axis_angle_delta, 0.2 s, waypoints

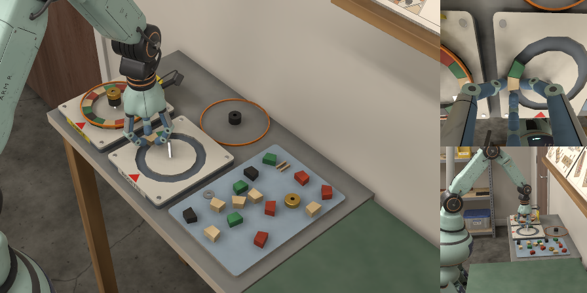R 416 165 34, 0 -2 -100, -45 -89 2, 23, tips 0 -22 146, 18 11 146, -14 8 144. Base. Camera -82 -757 1002, 43 58 -69, 80 -60 -1

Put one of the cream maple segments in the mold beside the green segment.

position: 0.0 0.0 0.0; rotation: 0.97 0.05 0.22 0.1; gripper: 2.6; thumb: 0.0 -0.1 0.0; index: 0.1 0.0 0.0; middle: -0.4 0.2 0.1
base: 0.0 0.0 0.0
